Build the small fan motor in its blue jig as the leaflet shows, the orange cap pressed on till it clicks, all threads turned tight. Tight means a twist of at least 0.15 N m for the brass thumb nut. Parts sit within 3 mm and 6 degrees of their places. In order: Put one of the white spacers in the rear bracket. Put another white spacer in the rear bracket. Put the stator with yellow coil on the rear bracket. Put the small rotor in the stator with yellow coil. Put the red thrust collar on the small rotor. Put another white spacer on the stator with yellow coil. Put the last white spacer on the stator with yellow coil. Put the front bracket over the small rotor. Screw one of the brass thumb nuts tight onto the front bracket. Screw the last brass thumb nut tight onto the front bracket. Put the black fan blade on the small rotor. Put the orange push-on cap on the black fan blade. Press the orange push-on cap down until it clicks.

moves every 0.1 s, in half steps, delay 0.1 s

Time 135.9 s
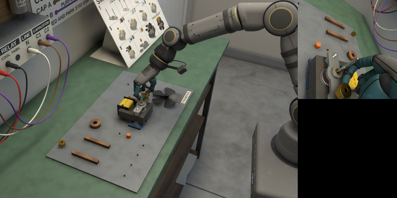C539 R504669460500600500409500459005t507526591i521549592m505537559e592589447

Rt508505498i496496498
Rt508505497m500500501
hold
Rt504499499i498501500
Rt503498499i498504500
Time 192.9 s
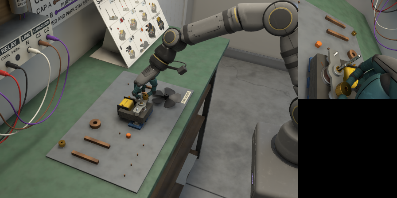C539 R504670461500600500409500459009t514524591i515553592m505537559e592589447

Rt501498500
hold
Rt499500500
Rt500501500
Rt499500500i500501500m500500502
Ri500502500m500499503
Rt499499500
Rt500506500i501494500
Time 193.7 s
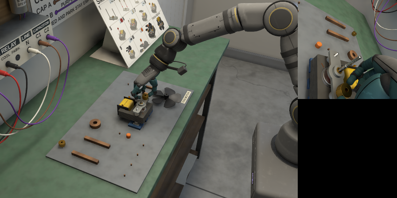C539 R504670460500600500409500459013t515521591i514557592m505537562e592589447

Rt500506500i500494500
Rt500503500i500494500
Rt500498499i501494499
Rt500500498i500497498
Rt501504497i501496497m500500498
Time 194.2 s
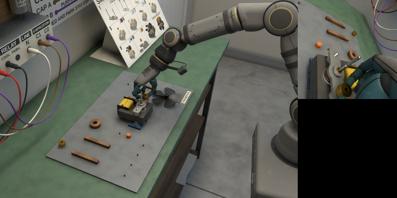C539 R504669460500600500409500459009t514523591i515552592m505536562e592589447

Rt501506498m500500497
Ri501496498
Rm500500497
Rm500500497
hold
Rm500500497
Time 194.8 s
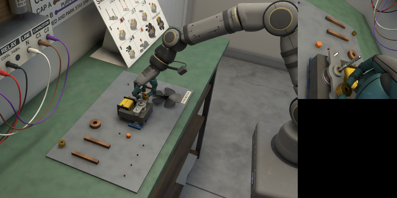C539 R504670461500600500409500459008t515524591i515552591m505536558e592589447

hold
hold
Rm500500498
hold
hold
Rm500501499
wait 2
Rt500503499i500499499m500499501
Rt500498500i500504500m500499502
Rt499497500i501505500m500499503
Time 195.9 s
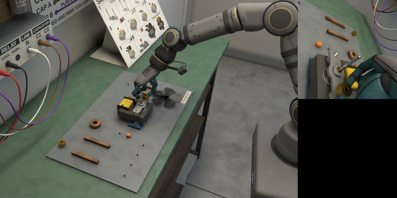C539 R504670460500600500409500459008t515524591i515552592m505537554e592589447

Rt496498500i504503500m500500503
Rt493500500i508500500
Rt491502500i509497500m500500502
Rt493503500i507496500
Rt498504499i502495499
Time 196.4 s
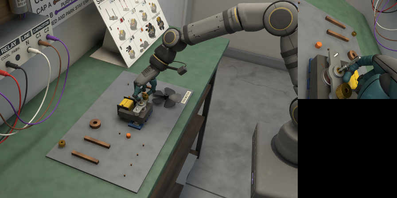C539 R504670460500600500409500459010t507523591i524554592m505536557e592589447

Rt502507499i497493498m500500501
Rt505508498i495492497
Rt505506499i496494498
Rm500500501
Rt506504498i497495498
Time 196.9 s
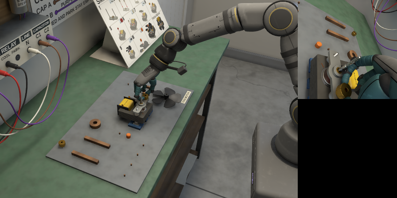C539 R504669460500600500409500459004t506527591i523550591m505536559e592589447

Ri496495498
Rt507504498i495496498
Rt507505498
Rt508505497i496495497
hold
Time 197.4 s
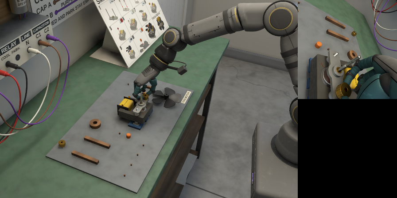C539 R504669460500600500409500459006t511525591i518551592m505536559e592589447

Rt506506497
Rt503499500i499501500
Rt503497500i499504500
Rt502497500i499505500
Rt499498500i502503500
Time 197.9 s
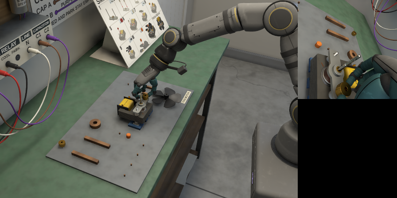C539 R504670461500600500409500459010t516523591i515554592m505536559e592589447

Rt493500500i506501500
Rt489501500i509498500
Rt490502500i509496500
Rt495503499i505495499
Rt500506499i499493499
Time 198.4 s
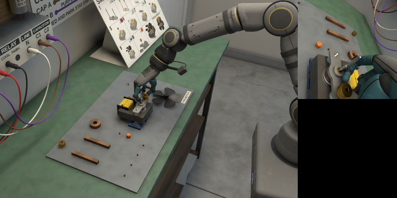C539 R504670460500600500409500459010t506522591i524554592m505536559e592589447

Rt504508498i495492497
Rt505507499i495493498
Rt505505499
hold
Rt506504498i497495497
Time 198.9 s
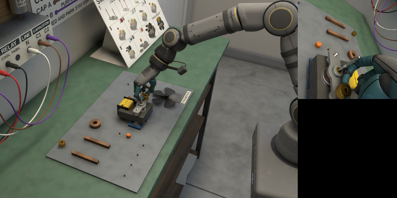C539 R504669460500600500409500459004t506527591i522550592m505536559e592589447

Rt507504498i496495497
Rt508504498i495495497
Rt508504498
Rt508505497i497495497
hold
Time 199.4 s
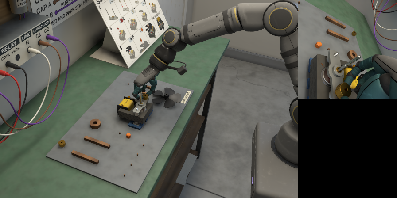C539 R504669460500600500409500459006t511525591i517551592m505536559e592589447

Rt504499500i498500500
Rt504498500i499503500
Rt503497500i499505500
Rt501498499i501504499
Rt495499499i504502499
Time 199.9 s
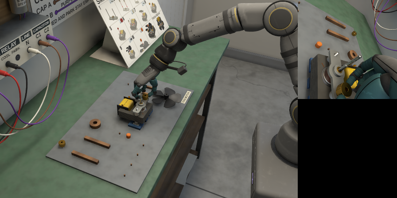C539 R504670460500600500409500459010t515523591i515554592m505536559e592589447

Rt491501500i509499500
Rt489502500i510497500
Rt493503500i507495500
Rt498504499i501494499
Rt503507499i496492498
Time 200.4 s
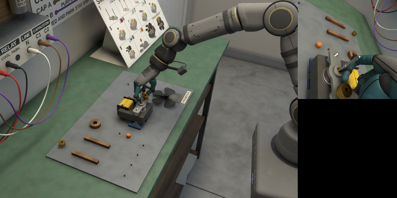C539 R504670460500600500409500459008t505524591i526553591m505536559e592589447

Rt505508499i495492498
Rt505505499
Ri497495498
Rt506504498i496495497
Rt507504498
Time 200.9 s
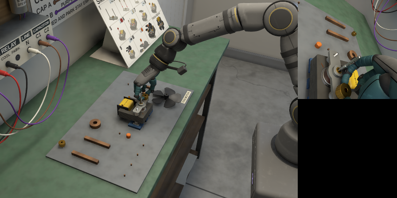C539 R504669460500600500409500459004t506527591i523550592m505536559e592589447

Rt508504498i496495497
Rt508505498i496495497
Ri496495497
Rt507505497
hold
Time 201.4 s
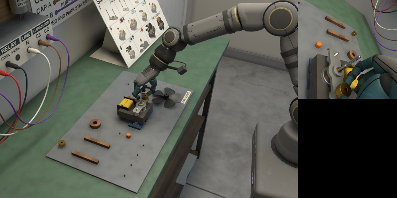C539 R504669461500600500409500459006t511525591i517552592m505536559e592589447

Rt504499500i499501500
Rt503497500i498504500
Rt502497500i499505500
Rt498498500i503503500
Rt493500500i507500500
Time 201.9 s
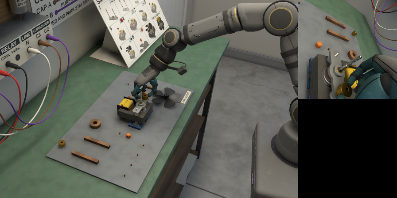C539 R504670460500600500409500459011t515522591i514555592m505536559e592589447

Rt490501500i510497500
Rt491502500i508496500
Rt496504499i504495499
Rt501507499i498493498
Rt504508498i495492497
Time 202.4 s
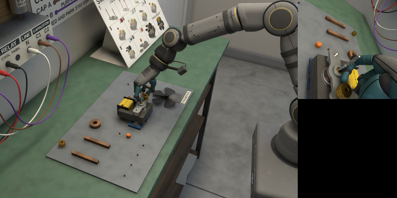C539 R504670460500600500409500459007t505524591i525552592m505536559e592589447

Rt505506499
hold
Rt506504499i497495498
Rt506504498i496495498
Rt507504498
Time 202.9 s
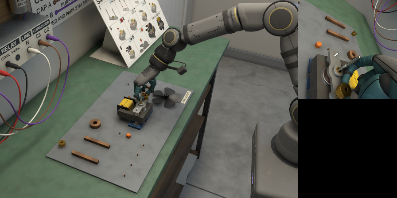C539 R504669460500600500409500459004t506527591i522550592m505536559e592589447

Rt508504498i496495498
Rt508504497i496495497
Rt508505497
Rt508505497
Rt505505498
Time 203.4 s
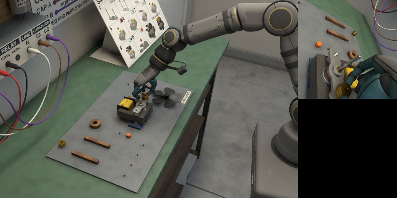C539 R504670461500600500409500459006t511525591i516552592m505536559e592589447

Rt504501499i499499499
Rt504498500i499503500
Rt504496500i499505500
hold
Rt501498500
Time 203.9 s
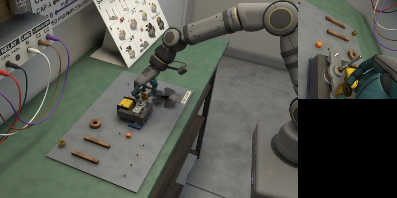C539 R504670460500600500409500459011t516522591i515555592m505536559e592589447

Rt499500500
Ri501500500
Ri500501500
Rt499499500m500500503
hold
Rt499503500i500497500
Rt500505500i500495500
Ri500495500
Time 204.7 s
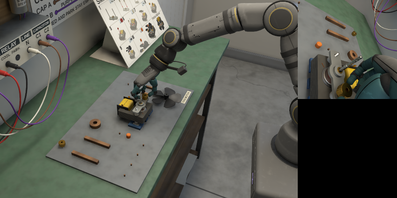C539 R504670460500600500409500459014t515521591i514557592m505536562e592589447

Rt500500499i501495500
Ri500499499
Rt500505497i501494496m500500499
Rt501513494i502488493m500500498
Rt502518492i503484491m500500497
Rm500500497
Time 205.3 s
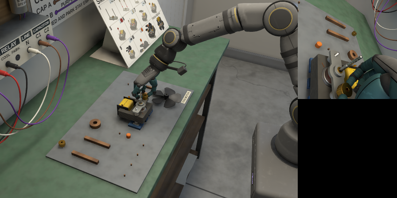C539 R504670460500600500409500459007t514524590i515552591m505536561e592589447

Rt502518491i503483490m500500497
R500500500500502500500m500500497
R500500500500514500500i502483490
R500500500500528500500m500500497
R500500500500540500500
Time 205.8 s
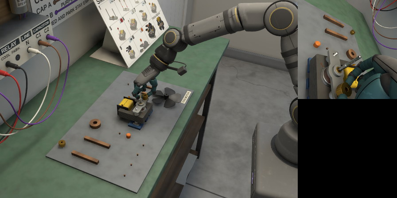C539 R504669461500600500408500461007t515525590i516552592m505536557e592589447

R500500500500544500500
R500502500500544500500m500501498
R500502500500544500500
R500502500499544498500
R500502500499544498500
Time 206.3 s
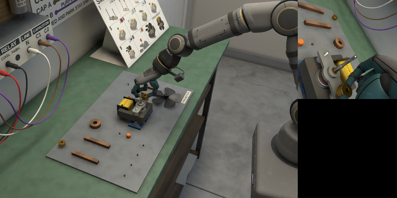C539 R504669460500600500400500496007t513525591i515552592m505537553e593585440

R500502500499542498500
R500502500500542500500
R500504500500544500500
R500504500500544500500
R500504500501544498500
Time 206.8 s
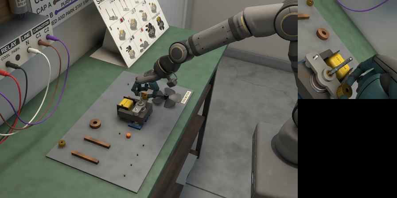C539 R504669460500600499404500530007t512525591i515552592m505537553e591582430

R500504500501544498500t506518490
R500504500501544498500
R500504500500544500500
R500504500500544500500
R500504500501544498500
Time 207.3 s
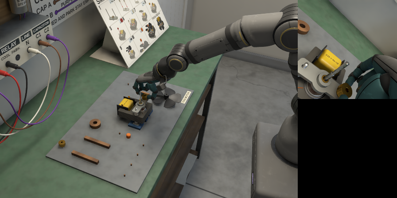C539 R504669460499600499420500560007t513525591i515552592m505537553e587582417

R500502500501544498500
R498502501501544498500
R498502501500544500500
R500502500500542500500
R500502500502530499500
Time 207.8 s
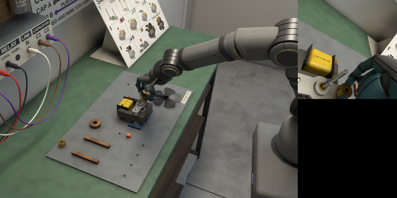C539 R504669460499600499441500581007t513525591i515552592m505537553e582586406

R498502501501516498500
hold
hold
hold
R498502501500512500500
R500502500500524500500
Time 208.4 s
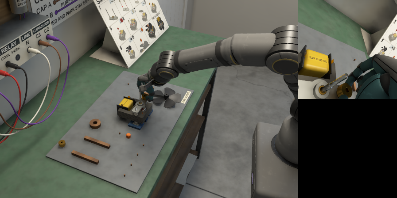C539 R504669460500600500453500588007t513525591i516552592m505537553e579588402

R500502500500534500500
R498502501499534498500
R498502501499524498500
Rt507518490
hold
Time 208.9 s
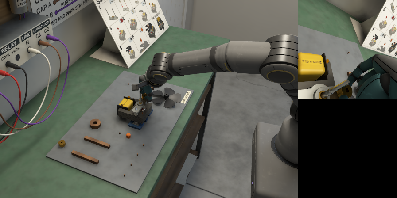C539 R504669460500600499471500596007t513525591i516552592m505537553e576591399

hold
Rt503510496i501491496
Rt499500500i500499500
Rt499499500i500501500
Rt499498500i500502500
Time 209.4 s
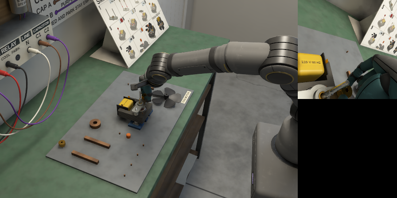C539 R504669460499600499473500596008t514525591i515552592m505537553e576592398

Rt500497500i500502500
Rt500497500i500503500
Rt500494500i499507500m500499503
Rt501497500i499505500m500499506
Rm500499506
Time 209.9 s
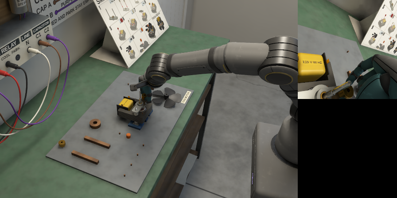C539 R504670460500600499473501596014t512520591i515557592m505537554e576592398

Rm500500505
Rm500501504
hold
Rm500500502
hold
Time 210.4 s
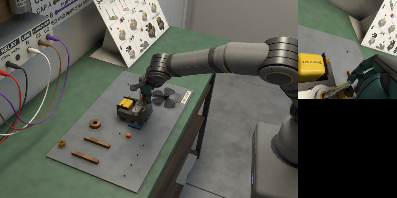C539 R504670460500600499473501596017t513519591i514560592m505537561e576592398

hold
R501500502500486500500
R501500502500472500500
R501500502500460500500
R501498502500458500500
R501498502500458500500
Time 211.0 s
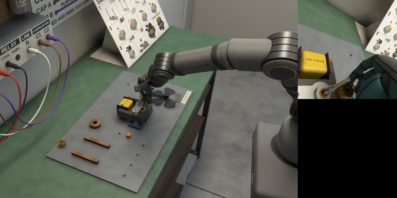C539 R504670460500600500460500592017t513519591i514560592m505536563e578589401

R501500502498458501500
R499500502498458501500
R499500502498458501500
R498498501501458502500
R500498500501458502500
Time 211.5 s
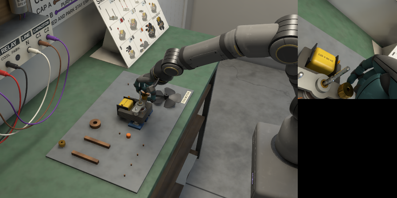C539 R504670460501600499435501576017t513519591i514560592m505536563e583584410

R500500500500460500500
R501500502498460501500
R501500502498458501500
R501498502498458501500
R498498501500458500500
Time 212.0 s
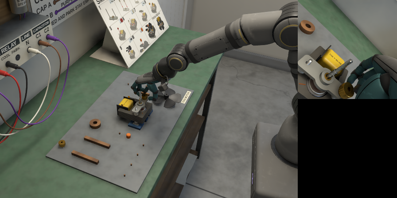C539 R504670460500600500412500548017t513519591i514560592m505536563e588582421

R498498501500460500500
R498498501498472501500
hold
hold
hold
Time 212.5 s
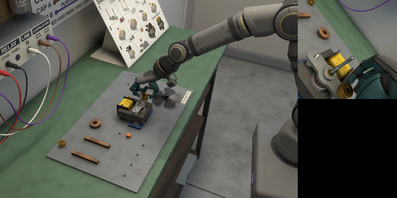C539 R504670460500600499403500525017t513519591i514560592m505536563e591582430

hold
Rt501505500i500494500
hold
Ri500494500
Rt501503500i501494500
Ri501494500
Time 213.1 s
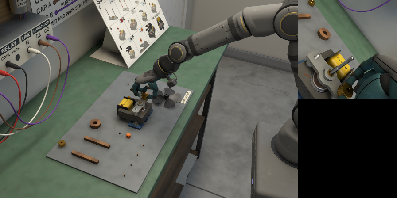C539 R504670460500600499403500525010t514523591i514554592m505536563e591582431

Rt500500499i501496498
Rt501508496i502491494m500500498
Rt501515492i503485489m500500497
Rt502516492i503484490
Rt502518491i503482489m500500497
R502500499500508500500m500500497
R502500499500524500500
